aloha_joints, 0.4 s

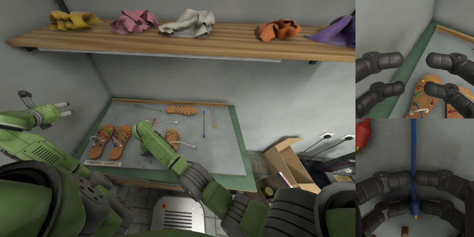R joints -51 8 52 38 137 122 -102, 396 185 10, 1 -1 -100, 35 -94 1, 1, tips 19 -9 132, 18 7 132, -18 13 131, -18 -14 131. L joints 58 -4 55 101 164 124 -149, 434 557 332, 74 35 -57, 43 -90 0, 22, tips 19 18 130, 18 -19 130, -18 -19 131, -18 19 131. Torso joints 706. Base. Camera 107 7 726, 62 4 -78, 6 -100 0
[1.019, -0.073, 0.956, 1.764, 2.856, 2.173, -2.595, 0.17, 0.019, 0.018, 0.130, 0.018, -0.019, 0.130, -0.018, -0.019, 0.131, -0.018, 0.019, 0.131, -0.886, 0.141, 0.909, 0.670, 2.399, 2.126, -1.772, 0.00, 0.019, -0.009, 0.132, 0.018, 0.007, 0.132, -0.018, 0.013, 0.131, -0.018, -0.014, 0.131, 0.706, 0.000, 0.000, 0.000]

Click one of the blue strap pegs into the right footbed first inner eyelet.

[1.019, -0.073, 0.957, 1.764, 2.856, 2.174, -2.595, 0.17, 0.019, 0.019, 0.130, 0.018, -0.020, 0.130, -0.018, -0.019, 0.131, -0.018, 0.019, 0.131, -0.883, 0.147, 0.902, 0.664, 2.406, 2.125, -1.774, 0.00, 0.019, 0.017, 0.107, 0.018, -0.029, 0.092, -0.018, -0.024, 0.095, -0.018, 0.023, 0.096, 0.705, 0.000, 0.000, 0.001]
